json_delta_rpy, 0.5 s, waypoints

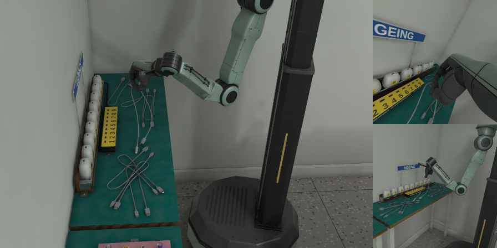R 526 175 209, 36 -8 -93, 59 -76 29, 0, tips 23 48 129, 26 62 132, 8 54 76, -14 52 67. Base. Camera 97 1732 1114, 11 -82 -56, -99 -16 4

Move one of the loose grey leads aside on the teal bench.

{"arm": {"position": {"x": 51.2, "y": -92.9, "z": -89.9}, "rotation": {"roll": 5.4, "pitch": 11.2, "yaw": -7.0}, "thumb": {"thumb_x": 1.6, "thumb_y": 15.1, "thumb_z": -9.1}, "index": {"index_x": 2.4, "index_y": -15.0, "index_z": -11.0}, "middle": {"middle_x": 0.0, "middle_y": -0.4, "middle_z": 0.4}, "ring": {"ring_x": 0.0, "ring_y": 0.0, "ring_z": 0.9}}}
